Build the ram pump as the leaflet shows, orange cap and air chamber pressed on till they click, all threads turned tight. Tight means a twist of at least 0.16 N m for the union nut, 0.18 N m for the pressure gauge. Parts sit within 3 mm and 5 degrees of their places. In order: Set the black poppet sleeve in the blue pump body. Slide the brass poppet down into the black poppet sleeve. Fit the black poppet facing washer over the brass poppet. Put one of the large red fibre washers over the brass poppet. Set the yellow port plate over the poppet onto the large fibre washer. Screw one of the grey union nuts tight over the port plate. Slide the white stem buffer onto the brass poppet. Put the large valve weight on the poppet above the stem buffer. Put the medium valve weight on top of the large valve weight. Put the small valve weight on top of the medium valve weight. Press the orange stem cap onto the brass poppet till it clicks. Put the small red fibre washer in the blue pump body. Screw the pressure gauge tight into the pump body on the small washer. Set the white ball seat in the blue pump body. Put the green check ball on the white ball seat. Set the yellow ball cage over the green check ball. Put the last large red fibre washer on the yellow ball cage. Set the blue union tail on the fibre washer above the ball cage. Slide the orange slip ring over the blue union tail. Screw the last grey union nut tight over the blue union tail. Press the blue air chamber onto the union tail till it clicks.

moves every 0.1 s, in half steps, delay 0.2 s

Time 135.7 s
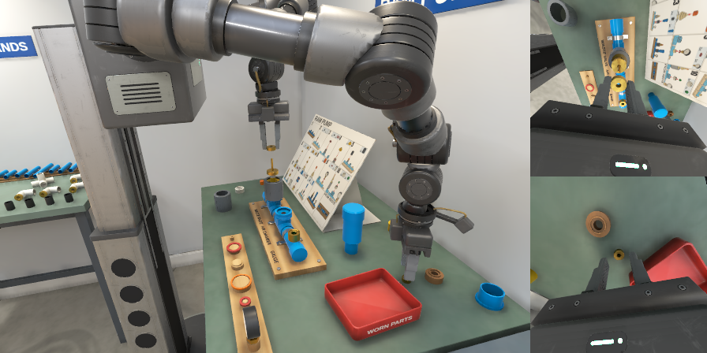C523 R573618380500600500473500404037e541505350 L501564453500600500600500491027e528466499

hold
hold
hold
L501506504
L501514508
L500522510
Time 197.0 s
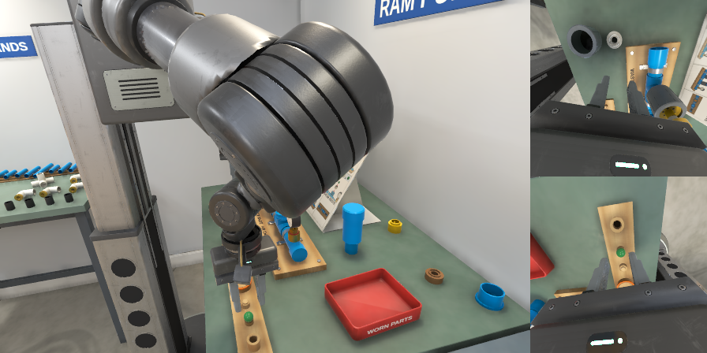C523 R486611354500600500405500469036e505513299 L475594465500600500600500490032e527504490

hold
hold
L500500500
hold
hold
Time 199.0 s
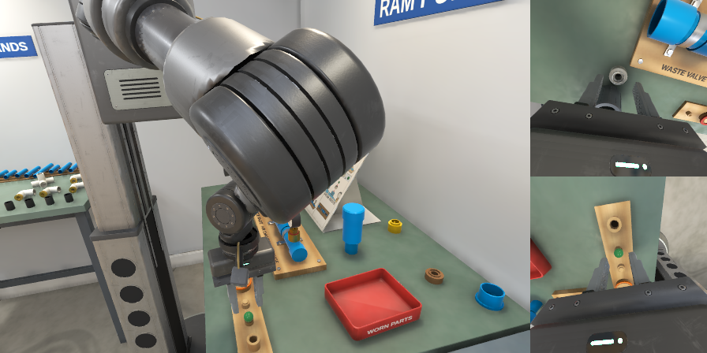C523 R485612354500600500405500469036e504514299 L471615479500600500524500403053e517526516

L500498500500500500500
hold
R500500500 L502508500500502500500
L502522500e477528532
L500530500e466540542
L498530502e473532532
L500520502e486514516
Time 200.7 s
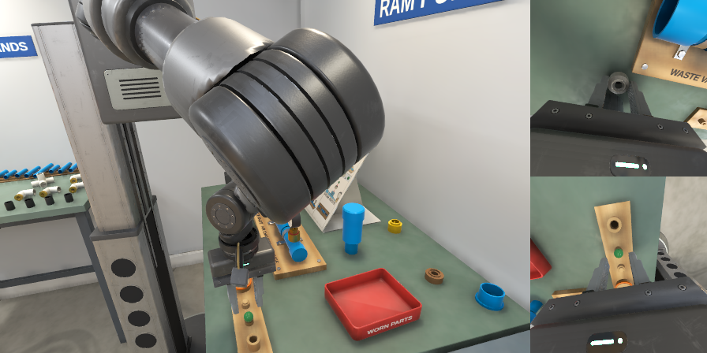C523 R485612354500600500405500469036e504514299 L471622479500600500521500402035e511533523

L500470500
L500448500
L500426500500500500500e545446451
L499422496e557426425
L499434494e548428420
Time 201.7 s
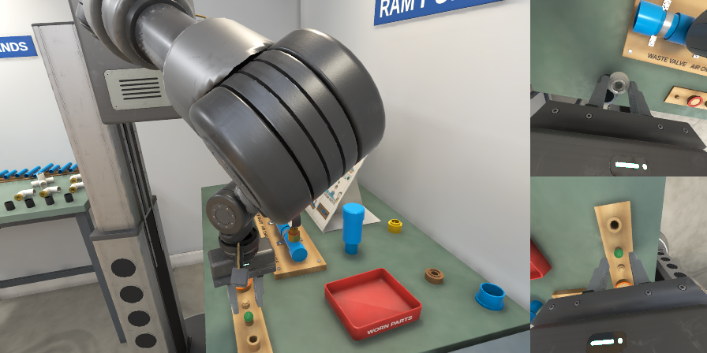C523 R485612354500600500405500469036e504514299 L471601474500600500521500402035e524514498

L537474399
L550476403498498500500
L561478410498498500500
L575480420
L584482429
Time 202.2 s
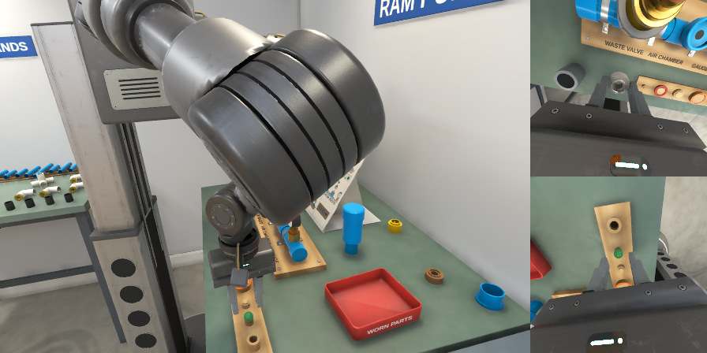C523 R485612354500600500405500469036e504514299 L478594449500600500522500403035e525503479

L588486442498498500500e507466505
L592492454
L580498470
L560504483
L533506493
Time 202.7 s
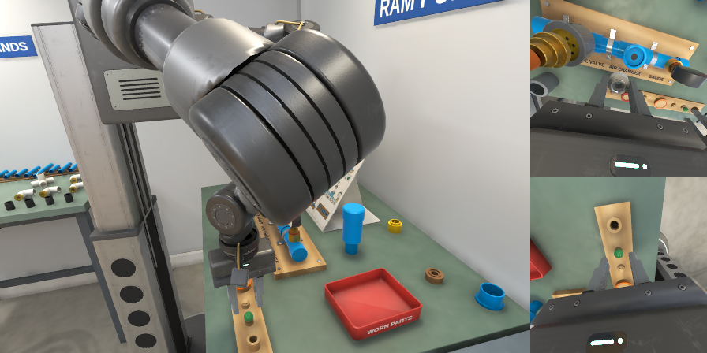C523 R485612354500600500405500469036e504514299 L499590431499600500524500403035e527494478

L512504498
hold
hold
hold
hold
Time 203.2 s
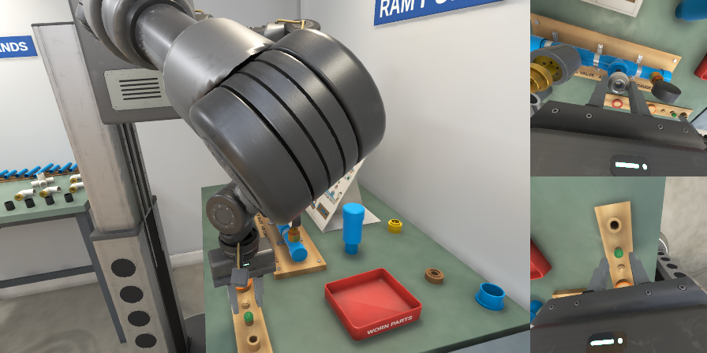C523 R485612354500600500405500469036e504514299 L507591428500600499524500403035e527494479

L500502502
hold
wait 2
L498520502
L496538503502498500500
L498538500
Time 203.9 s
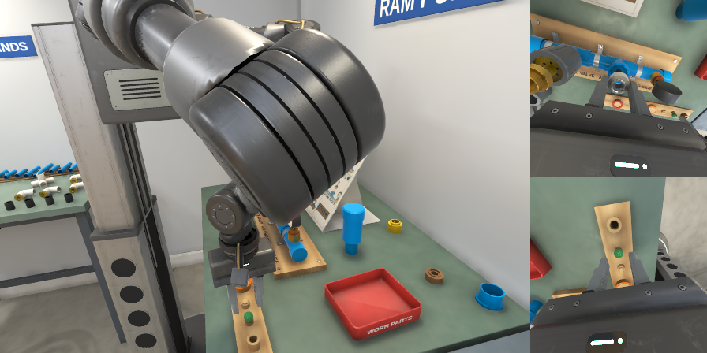C523 R485612354500600500405500469036e504514299 L507591429500600499524500403035e527494479

L500526500500500498500
L500520500
L498518500
L500514500
L500512500
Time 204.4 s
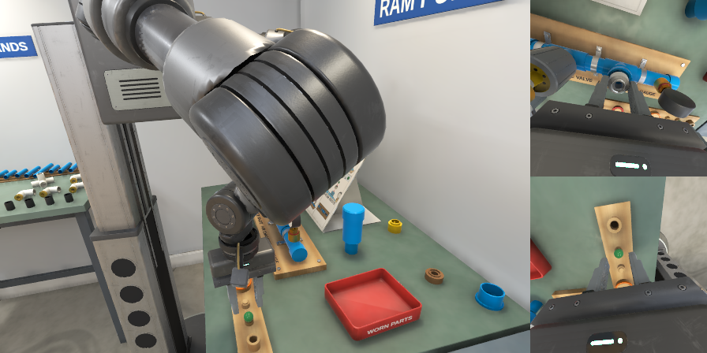C523 R485612354500600500405500469036e504514299 L507599429500600500524500403035e526500478

L498510502
hold
hold
hold
R500516500500498502500 L498500502500500502514
R500530500
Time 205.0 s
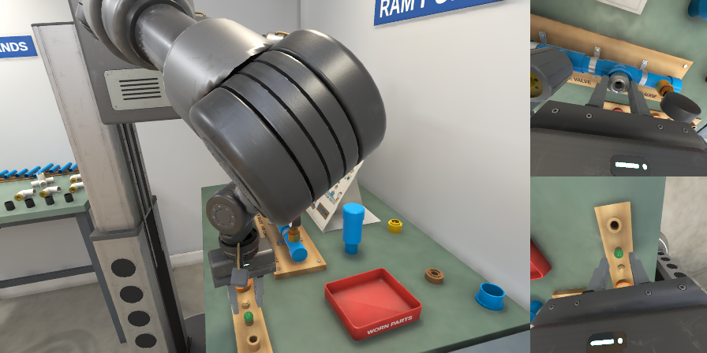C523 R485612354500600500405500469036e504514299 L507602429501600500524500403035e525502478

R500536500
R500530500500500500479 L500496500
R500518500 L500482500
L494468501500500500525
L473460510
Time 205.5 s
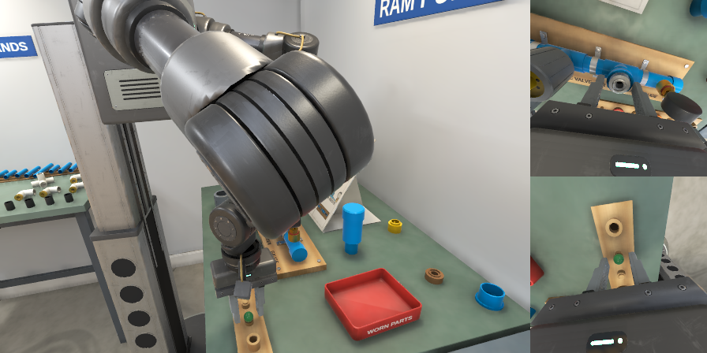C523 R485619354499600500405499468036e502517299 L507602429500600500524500403049e525502479

L447462522500498498500
L425474540
R500498502 L415486553500496500500e500498502
R499488504 L417498567e501506508
R496476511 L425504578502496502500e500520516
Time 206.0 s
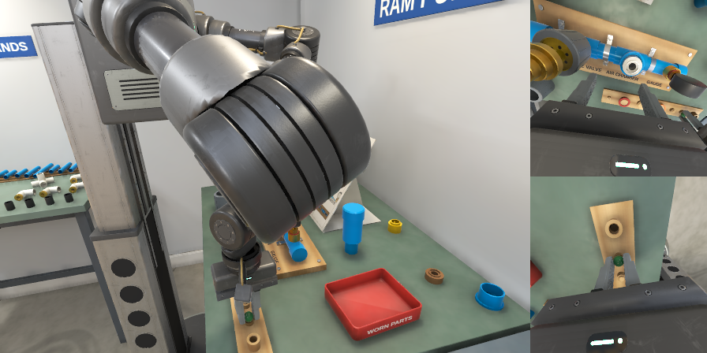C523 R485619354499600500405500468018e502517299 L497593433501600499525499403074e526498479

R489468532 L437512591502496502500e501530530
R484466557 L452514596500496500500
R482464580 L467518602500496500500
R484464593498498500500 L480522606
R493464600 L494524604500498502500
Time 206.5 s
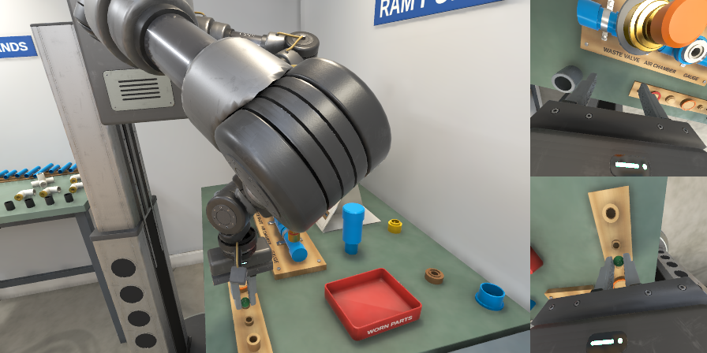C523 R483613360500600501405500468018e509519305 L480594454501600500529500404074e526503485

R501464601498498500500 L502524595500498502500
R507464600498498500500e571470716 L506522568500498500500
R511466597e550444697 L506520542
R518468594500498500500e535426661 L502510516
R526468593500496500500
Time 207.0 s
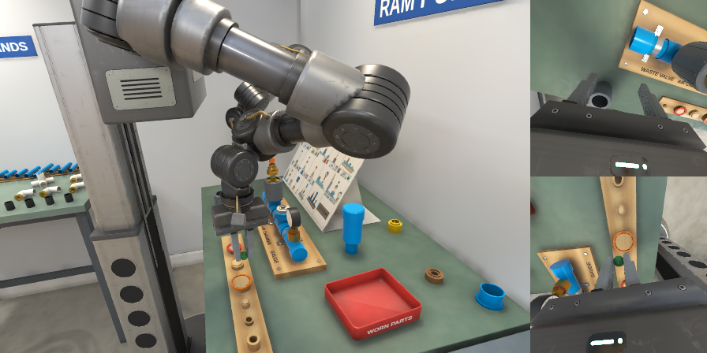C523 R483604385500600500406500467018e536521356 L478600478500600499531500405074e525510513

R535468594 L502500498
R542470591
R550472589502498502500
R555474585
R560478576
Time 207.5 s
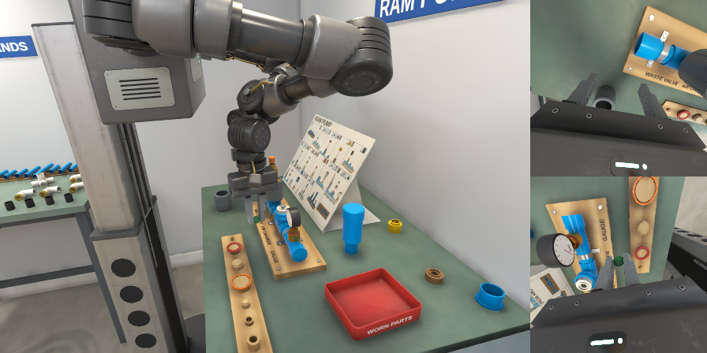C523 R490596409500600500406500465018e541504385 L479602480500600500531500405074e523511517

R558484564500498500500
R548492547
R533500529
R516504512
R505502503
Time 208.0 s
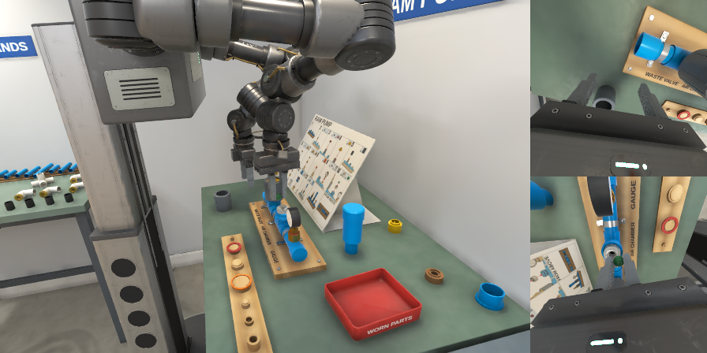C523 R505591427499600500407499463018e543495388 L479602480500600500531500405074e523511517

hold
hold
hold
R500500498 L502500500 B500500501
R499500496500502500500 L502500498 B500500503
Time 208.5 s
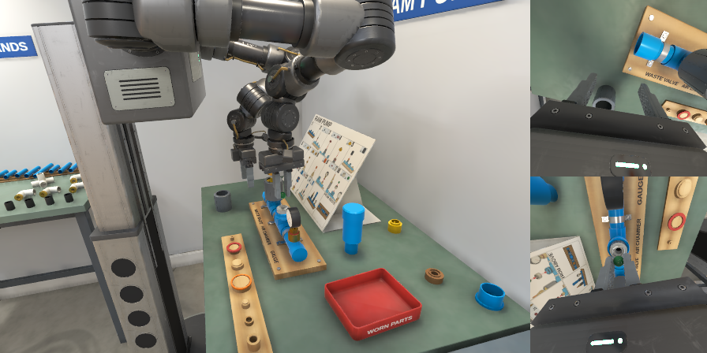C523 R507591429499600500407499463018e543495388 L479602480500600500531500405074e523511517

R499500494 L501500496 B500500507
R499500494500502500500 L503498495500502500500 B500500511
R499500494500502500500 L505498495500504500500 B500500514
R500500490500504500500 L507500495500504500500 B500500516
R500500486500506500500 L507500491500504500500 B500500519
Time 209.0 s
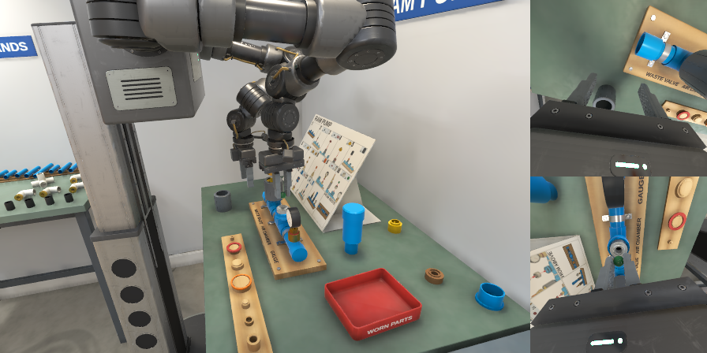C523 R507591430499600500407499462018e544495389 L478602481500600500532500405074e522511518

R499500482500506498500 L508500489500506500500 B500500521
R499500480500506498500e503496491 L510500486500508500500 B500500522
R499500478500508500500e504496485 L514500486500508500500 B500500522
R500498476500508500500e505496481 L514500486500508500500 B500500522
R500500476500510500500 L514500484500508500500 B500500521
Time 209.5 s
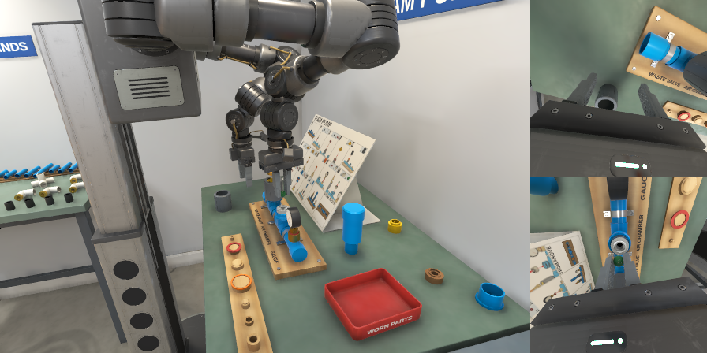C523 R507592432500600500408500460018e547495395 L477602482500600500534500406074e516510524

R500500474500508500500 L516500483500508500500 B500500520
R498500476500508500500 L516500483500508500500 B500500518
R498500476500508500500 L512500486500508500500 B500500516
R499500480500508500500 L510498486500508500500 B500500513
R499500482500506500500 L510498488500506500500 B500500510
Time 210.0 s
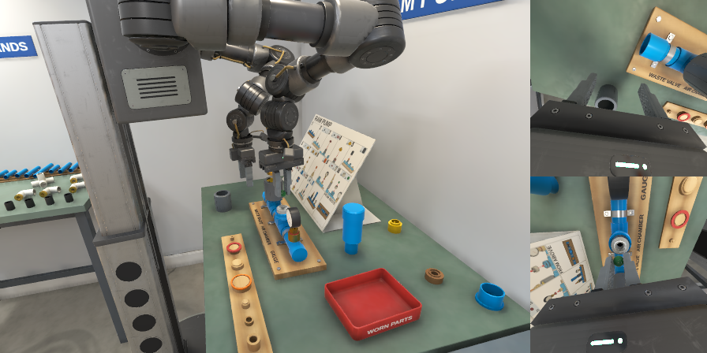C523 R507591432500600500408500460018e551495400 L477602482500600500534500406074e510509528

R500500484498506500500 L511500490500506500500 B500500506
R500500486 L509500491
R500500490500504500500 L507500493500504500500
R499500492 L503500495
R499500494 L502500498500502500500
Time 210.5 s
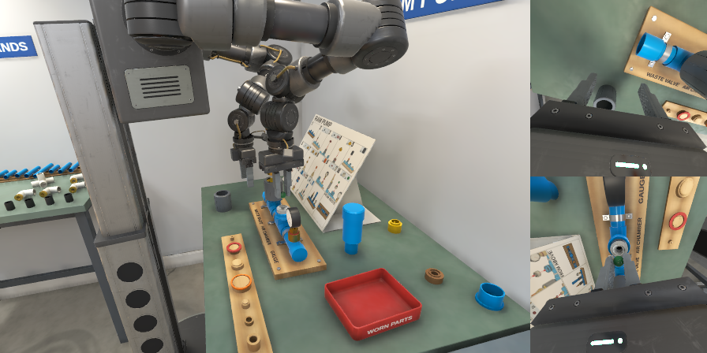C523 R507592430500600500407500462018e553495401 L478602481500600500532500405074e508508528

hold
L500500500
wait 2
R500512500
R500524502
R500526500
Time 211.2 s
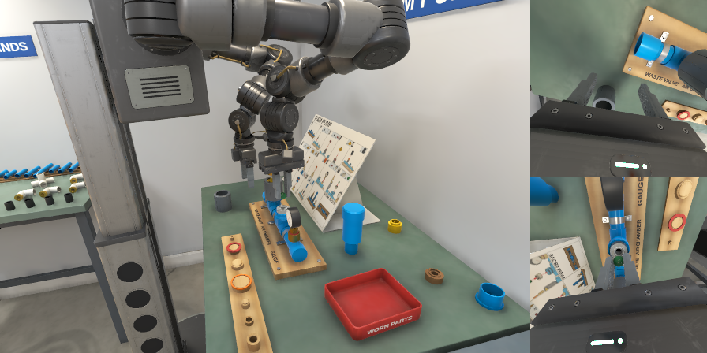C523 R507592429500600500407500463018e553496400 L479602480500600500531500405074e509508528

R500520500
R500514500
R500512500
R500512500
R498512500
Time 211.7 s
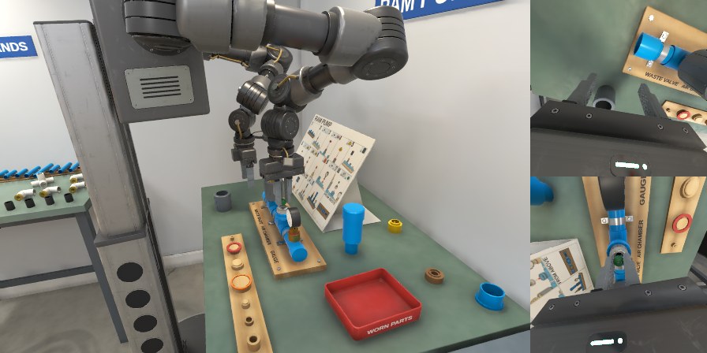C523 R507597429500600500407500463018e553500399 L479602480500600500531500405074e509508528

hold
hold
hold
R500500500500500500514
hold
hold
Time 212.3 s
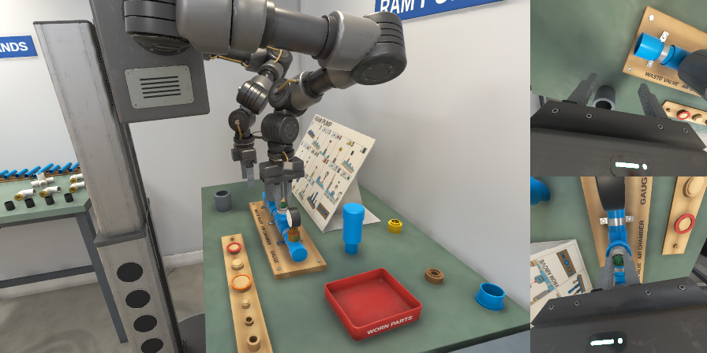C523 R507599429500600500407500463018e552502398 L479602480500600500531500405074e509508528

hold
hold
hold
R500490500
R500472500
R502450498
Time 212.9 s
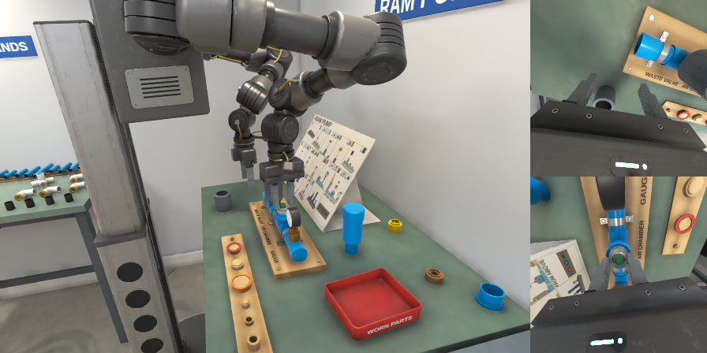C523 R507599429500600500407500463032e552502398 L479602480500600500531500405074e509508528

R501434496
R513428482500498500521
R532436457500494500500
R551452438500490500500e520440404
R566468425500488500500
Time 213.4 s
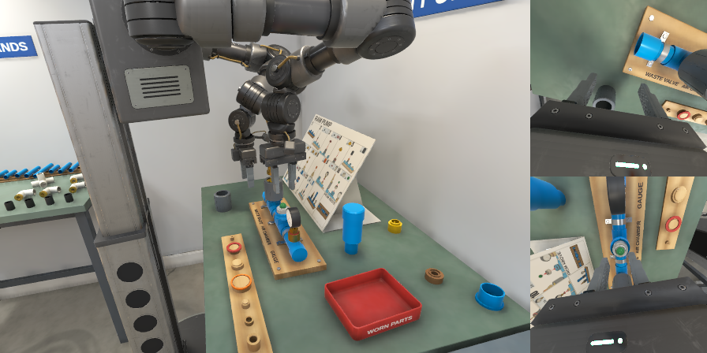C523 R509584426500600500407500462042e554491398 L479602480500600500531500405074e509508528

R576482426500486500500
R585492430500484500500
R591502444500484500500
R595508457500484500500
R599516471498484500500
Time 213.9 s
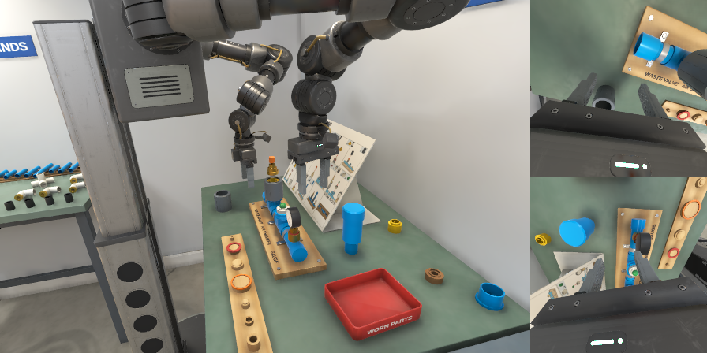C523 R527578408500600501413500452053e557481366 L479602480500600500531500405074e508508528

R605522484500482498500e493504467
R603530500500482498500e499506496
R599534515500482500500
R594538530500482500500
R590538545500482498500
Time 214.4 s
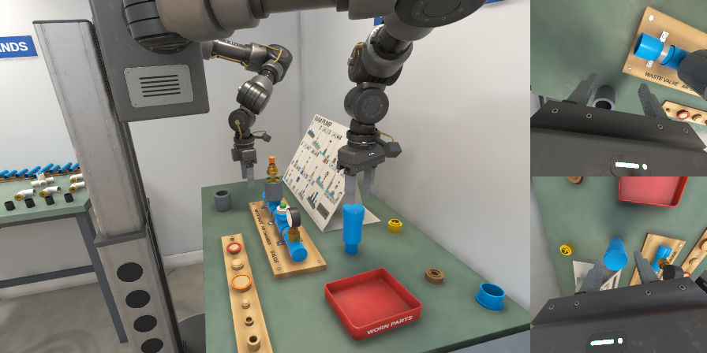C523 R553584403500600500421500439053e554481351 L479602480500600500531500405074e508508528

R581544554500484498500
R574546562500484498500
R567550569500484498500e505536598
R561554572500484498500e498540604
R553560571502486498500e491550602
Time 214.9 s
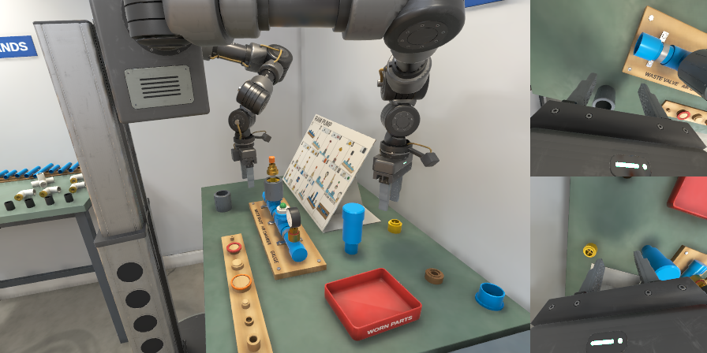C523 R575595415499600500431499428053e556488367 L479602480500600500531500405074e509508528

R540566565502488498500
R526560551500492498500
R513548530
R504530514
hold
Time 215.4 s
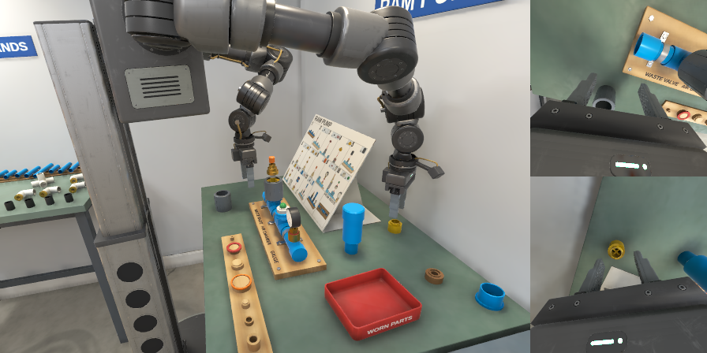C523 R586610430500600500438500421053e554501392 L479602480500600500531500405074e509508528

R498504500
hold
hold
R500512498
R500524498
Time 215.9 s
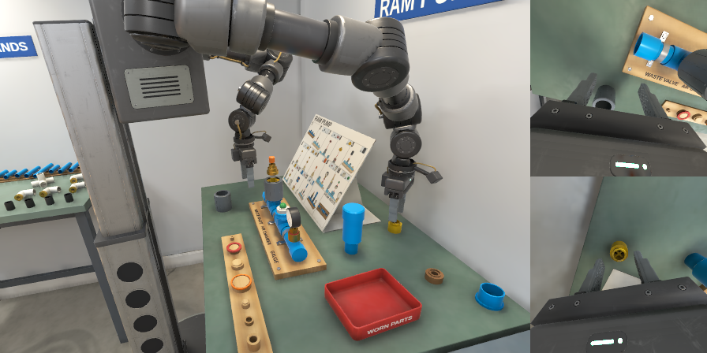C523 R587613431500600500438500421053e552505395 L479602480500600500531500405074e509508528

R500536498
R500540500
R500536500e484542513
R498526500e485534508
R500512500
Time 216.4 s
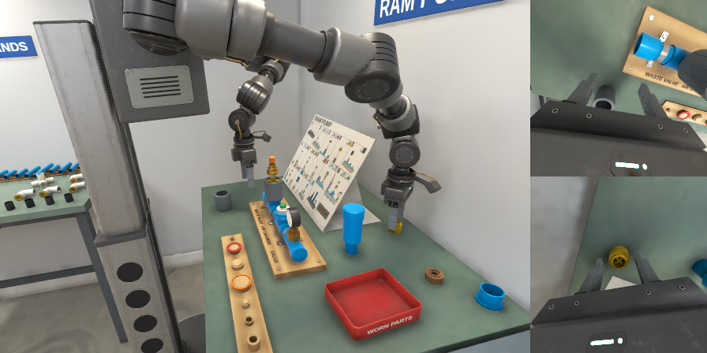C523 R587620430500600500438500421053e550511398 L479602480500600500531500405074e509508528

R500504500
hold
R498500500500500500479
hold
hold
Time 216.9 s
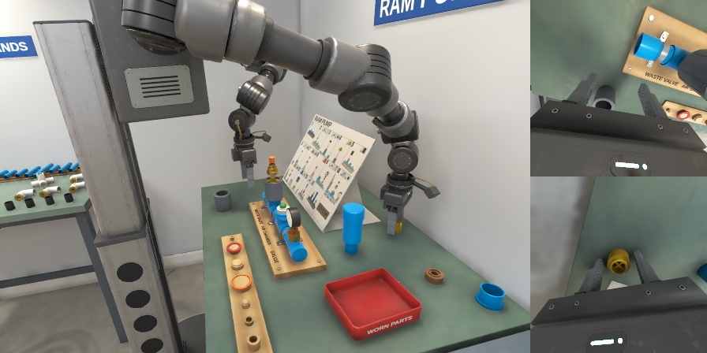C523 R587623430500600500438500421053e548515399 L479602480500600500531500405074e509508528

hold
R500496500
R500480498
R499460496
R494432487
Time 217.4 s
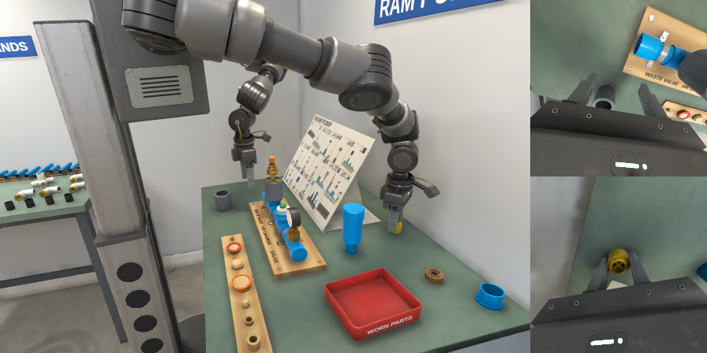C523 R587622430500600500438500421036e548515399 L479602480500600500531500405074e509508528

R484414474
R471408456
R459414444500502502500
R448422435
R439430432e503444398
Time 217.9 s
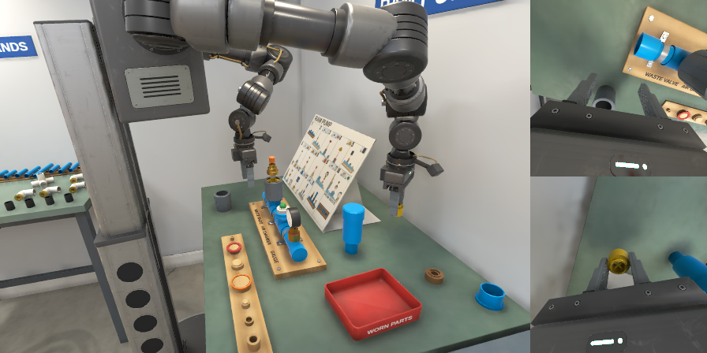C523 R582603424501600500438500422036e555501384 L479602480500600500531500405074e509508528

R429438434e495448404
R422446437e491458414
R410454443498502502500e489470425
R404462454e486480437
R396468467e490486459
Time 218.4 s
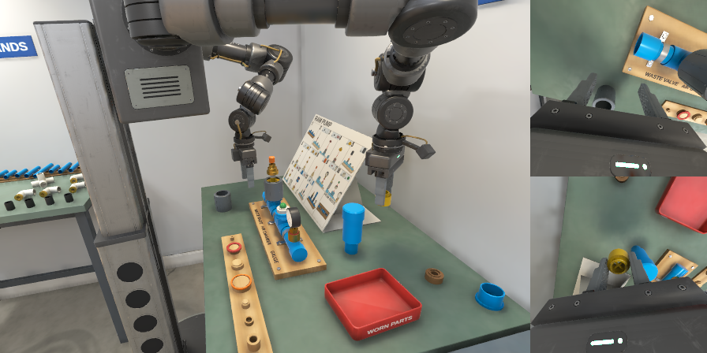C523 R565587408501600500437501422036e555487358 L479602480500600500531500405074e509508528

R392474484500502502500e496488484
R387486503e504500514
R390490519e511506545
R395492538e517508582
R401500552e517514611
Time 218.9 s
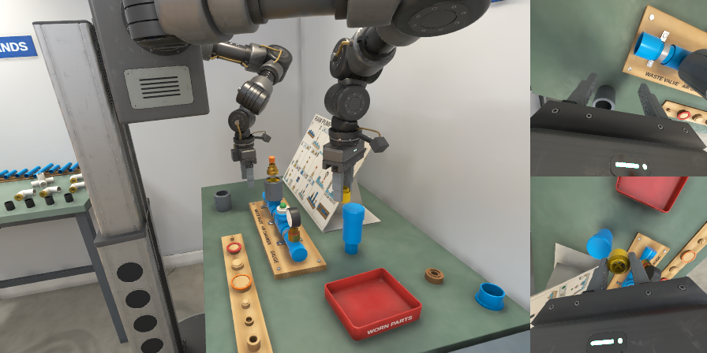C523 R538580403500600500436501423036e553484350 L479602480500600500531500405074e509509528

R407508565500502502500
R414512574e502512647
R425518576500502500500e489508655
R438524570e482514634
R457528553
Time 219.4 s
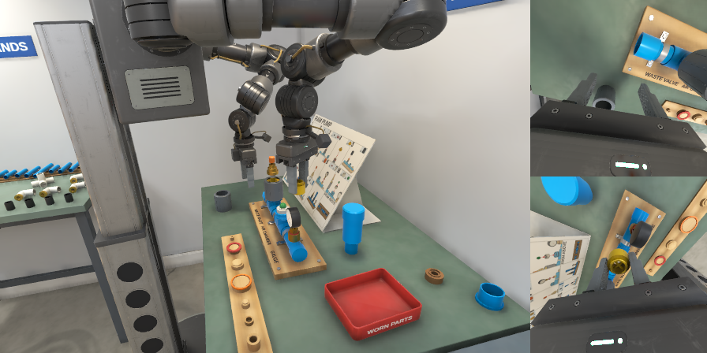C523 R515582419500600500435500424036e557487379 L479602480500600500531500405074e509508528

R476526530
R492516511
R498506502
hold
hold
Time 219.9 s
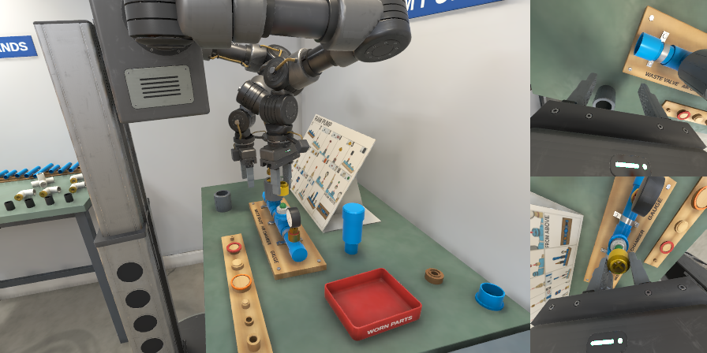C523 R507587429500600500435500424036e554492400 L479602480500600500531500405074e509508528

hold
hold
R500516498
R500532498
R500532500
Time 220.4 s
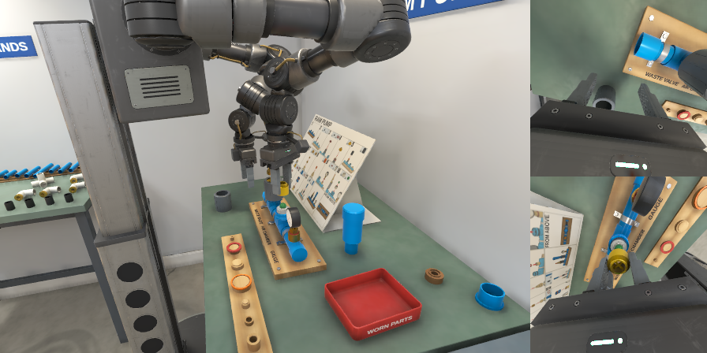C523 R507587429500600500435500424036e554492400 L479602480500600500531500405074e509508528

R500522500
R500518500
R498518500
R500516500
R500516500
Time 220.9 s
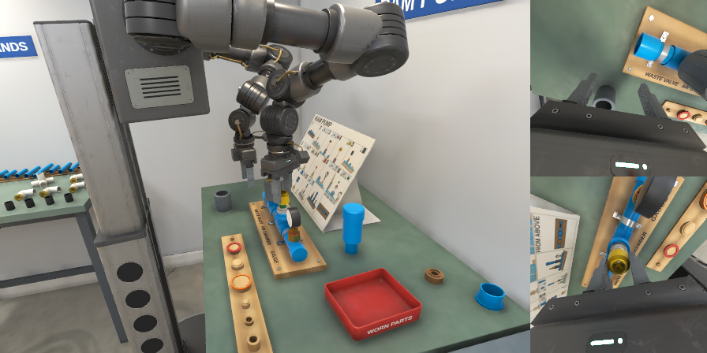C523 R507594429500600500435500424036e553499399 L479602480500600500531500405074e509508528

R500516500
R500514500
R500508500
hold
hold
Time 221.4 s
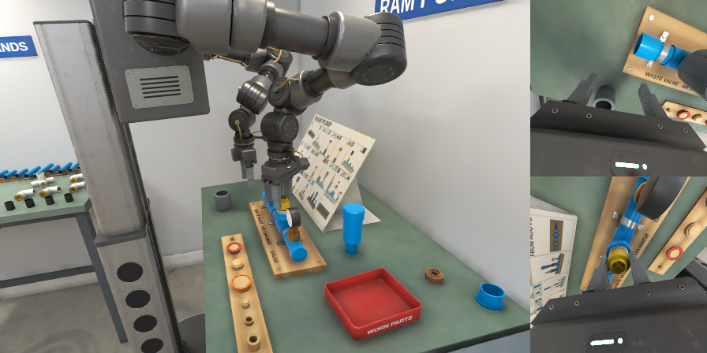C523 R507598429500600500435500424036e552503398 L479602480500600500531500405074e509508528

hold
R500500500500500500514
hold
hold
hold
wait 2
